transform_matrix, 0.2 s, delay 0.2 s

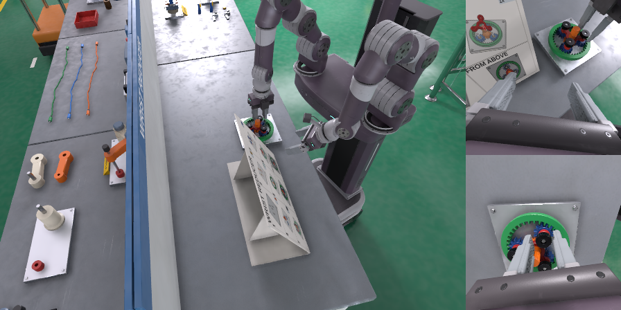R 314 -178 63, 2 -1 -100, -98 19 -2, 35. L 315 49 113, 33 -62 -71, -88 -47 0, 90. Base. Camera 872 593 974, -30 -56 -77, -85 52 -4
right matrix: -0.189 -0.982 0.020 0.314 -0.982 0.189 -0.009 -0.178 0.005 -0.021 -1.000 0.063; gripper: 0.035
left matrix: 0.338 -0.881 0.332 0.315 -0.622 -0.474 -0.623 0.049 0.706 0.004 -0.708 0.113; gripper: 0.090
base: 0.000 0.000 0.000

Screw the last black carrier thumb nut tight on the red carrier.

right matrix: -0.701 -0.713 0.022 0.313 -0.713 0.701 -0.017 -0.178 -0.003 -0.027 -1.000 0.063; gripper: 0.020
left matrix: 0.338 -0.881 0.332 0.315 -0.623 -0.474 -0.623 0.049 0.706 0.003 -0.708 0.113
